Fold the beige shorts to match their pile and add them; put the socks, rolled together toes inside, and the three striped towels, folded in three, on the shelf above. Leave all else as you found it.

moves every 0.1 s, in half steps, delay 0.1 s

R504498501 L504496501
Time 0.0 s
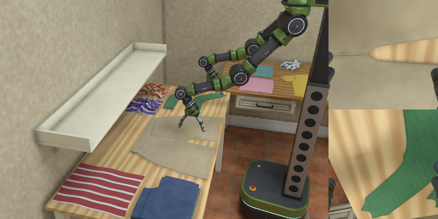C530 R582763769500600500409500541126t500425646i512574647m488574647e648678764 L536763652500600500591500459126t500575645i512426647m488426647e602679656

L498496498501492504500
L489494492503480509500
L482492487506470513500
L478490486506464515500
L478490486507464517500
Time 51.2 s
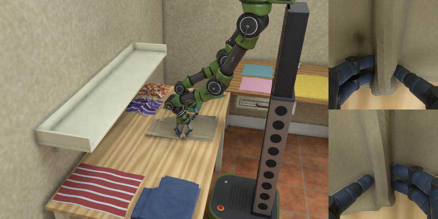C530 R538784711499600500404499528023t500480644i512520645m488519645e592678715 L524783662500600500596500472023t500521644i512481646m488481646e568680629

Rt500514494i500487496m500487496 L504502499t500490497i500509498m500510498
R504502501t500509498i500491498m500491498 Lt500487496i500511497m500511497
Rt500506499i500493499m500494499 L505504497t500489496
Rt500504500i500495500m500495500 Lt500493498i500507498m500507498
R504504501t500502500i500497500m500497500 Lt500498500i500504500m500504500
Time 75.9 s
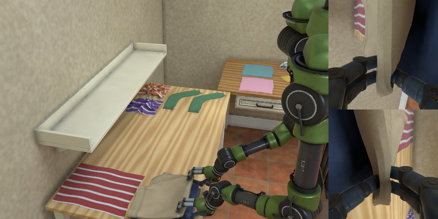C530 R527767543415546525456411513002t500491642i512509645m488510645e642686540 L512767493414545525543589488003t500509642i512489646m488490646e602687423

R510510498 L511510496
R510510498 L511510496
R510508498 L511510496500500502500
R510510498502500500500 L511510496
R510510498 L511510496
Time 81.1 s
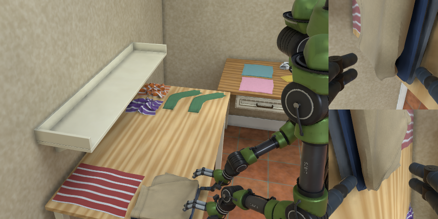C530 R538769540414544525458410512070t500455646i512542647m488542647e650684543 L523769490414544525542590488078t500552645i512458646m488457646e605686416

R528492492498500498500 L528492492
R528490492 L529490492
R528490492499500496500 L528490492498500498500t500498500
R528492492 L528492492499500496500t500499500
R521494493 L521492493
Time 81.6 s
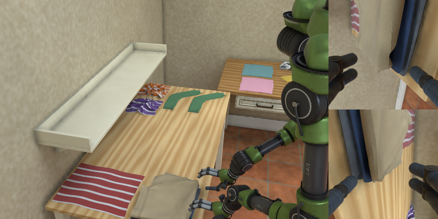C530 R545767538415546525456411512070t500456646i512542647m488542647e656681547 L530767488415546525544589486070t500544646i512458646m488457646e606684410

R513496496 L513496496
hold
hold
hold
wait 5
R493476503488506496500 L492476501509492491500
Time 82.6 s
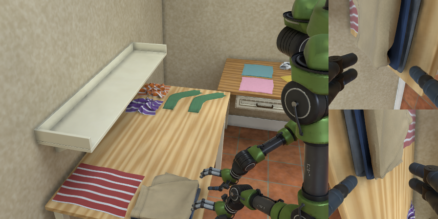C530 R546766538415546525456411512070t500456646i512542647m488542647e657681548 L532767488415547525545588486070t500544646i512458646m488457646e606684409

R485452508477512494500 L482452501517486484500
R478436511469518493500 L475436502523482479500
R478432511468520495500 L475432502523482479500
R476432510468520495500 L475432504525480480500
R478432511468518495500 L475432504525480480500
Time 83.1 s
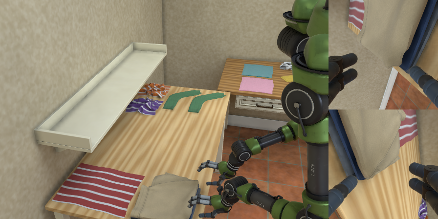C530 R543756539419554525455417534070t500456646i512542647m488542647e660680542 L528756488419554523556582504070t500544646i512458646m488457646e612683409

R476432512466518495500 L475432504525480480500
R476432512466520495500t500504500i500496500m500496500 L473432506523480479500t500496500i500504500m500504500
R470438514468522495500t500512500i500488500m500488500 L469436507521478479500t500488500i500512500m500512500
R465442515471526493500t500512500i500488500m500488500 L462440510521474479500t500488500i500512500m500512500
R459446516473528492500t500512500i500488500m500488500 L458444512519472479500t500488500i500512500m500512500
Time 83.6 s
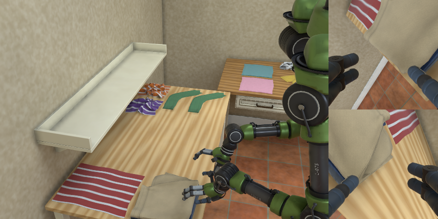C530 R538742542425562522458430557061t500460646i512538647m488538647e657681536 L522743489425562521566571526062t500540646i512461647m488461646e614684413

R457446518473530492500t500504499i500497499m500497499 L456446511519470479500t500497500i500502500m500502500
R457446518473530492500t500512497i500491498m500491498 L454448511519470479500t500489497i500509498m500509498
R457446518473530492500t500502500i500498500m500498500 L454446511519470479500t500498500i500502500m500501500
R457446518473530492500t500509498i500492499m500492499 L456446511519470479500t500489498i500508499m500508499
R457446518473530494500t500498501i500500501m500500501 L456446511519470479500t500501501i500500501m500501501
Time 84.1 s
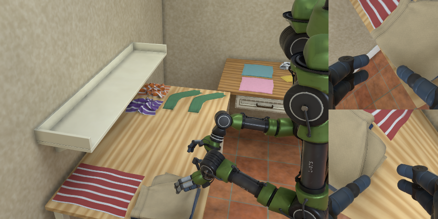C530 R527729546435573523471449581034t500475644i512526646m488526646e642686535 L511730492433573515567551554036t500526645i512474646m488473646e605686424

R459446518471528493500t500505499i500496499m500496499 L458446510519470479500t500495499i500504500m500504500
R459446518471528493500t500496502i500502501m500502501 L456446509519470479500t500504501i500498501m500499501
R459446518471530491500 L456446509519470479500
R459446516473530492500 L456446511519470479500
R459446516473530492500t500499500 L458446512519472481500i500499500m500499500
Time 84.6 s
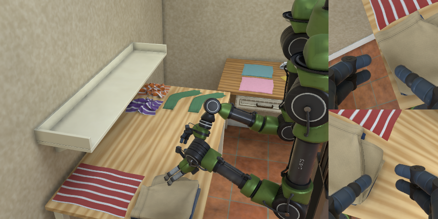C530 R519719550444580520487468594033t500475645i512524646m488524646e630687536 L502719494442581512560532573033t500525645i512475647m488476647e596687430

R459446516473530494500 L458446510517472480500
R459446518473530494500 L458446510519470479500
R459446518473530492500 L456446509519470479500
R459446518475532490500 L456446511516466478500
R459446518479536489500 L456446511511464479500
